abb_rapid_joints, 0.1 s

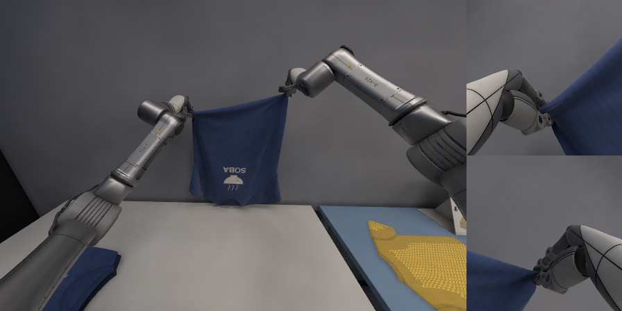R joints 97 53 -51 61 -144 45 -137, 909 -239 673, 81 -5 -59, 58 -4 81, 0, tips 17 39 135, 26 52 135, 7 57 138, -11 51 131. L joints 72 33 -22 73 24 -42 27, 927 197 574, 79 -20 -59, -57 14 -81, 0, tips 18 -45 134, 26 -55 136, 6 -53 136, -11 -51 131. Torso joints 746. Base. Head 0 22. Camera 153 0 682, 93 0 -38, 0 -100 0
T_ROB_R: MoveAbsJ [97.2,52.7,-50.7,60.5,-143.9,45.5,-137.0], vmax, fine, tool0;
T_ROB_R: g_MoveTo 0.0;
T_ROB_R: Set_thumb [16.5,38.7,134.9];
T_ROB_R: Set_index [25.6,51.7,135.0];
T_ROB_R: Set_middle [6.6,56.6,137.9];
T_ROB_R: Set_ring [-11.3,51.5,131.3];
T_ROB_L: MoveAbsJ [71.8,33.3,-22.4,73.4,24.5,-41.9,27.3], vmax, fine, tool0;
T_ROB_L: g_MoveTo 0.0;
T_ROB_L: Set_thumb [17.5,-44.5,134.2];
T_ROB_L: Set_index [26.5,-55.3,136.1];
T_ROB_L: Set_middle [6.0,-52.7,136.0];
T_ROB_L: Set_ring [-11.1,-51.0,131.4];
Set_torso [746.2];
Set_base [0.0,0.0,0.0];
Set_head [0.0,21.9];

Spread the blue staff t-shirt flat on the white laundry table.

T_ROB_R: MoveAbsJ [94.9,56.3,-51.0,69.1,-142.8,50.0,-134.2], vmax, fine, tool0;
T_ROB_R: Set_thumb [22.3,81.4,113.3];
T_ROB_R: Set_index [17.9,29.4,123.5];
T_ROB_R: Set_middle [5.3,39.0,128.6];
T_ROB_L: MoveAbsJ [67.5,34.5,-21.8,81.1,23.6,-46.7,29.2], vmax, fine, tool0;
T_ROB_L: Set_thumb [22.8,-83.0,112.9];
T_ROB_L: Set_index [18.5,-30.5,123.5];
T_ROB_L: Set_middle [5.5,-38.9,128.3];
Set_base [0.2,0.0,0.0];
Set_head [0.0,22.0];
